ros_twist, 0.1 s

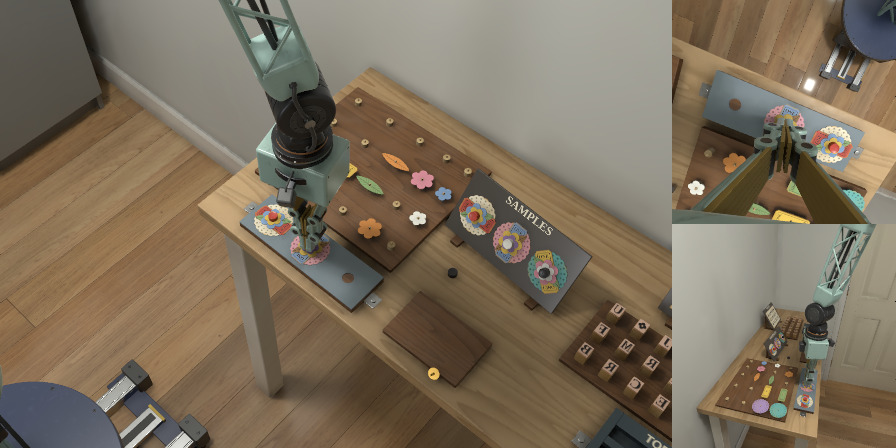R 621 -334 51, 1 0 -100, -25 97 0, 0. Base. Camera 75 -903 1185, 43 40 -81, 67 -74 -1

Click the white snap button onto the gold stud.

twist: {linear: {x: 0.000, y: 0.000, z: -0.006}, angular: {x: 0.00, y: 0.00, z: 0.00}}
gripper: {position: 0.000}
cmd_vel: {linear: {x: 0.000, y: 0.000}, angular: {z: 0.00}}
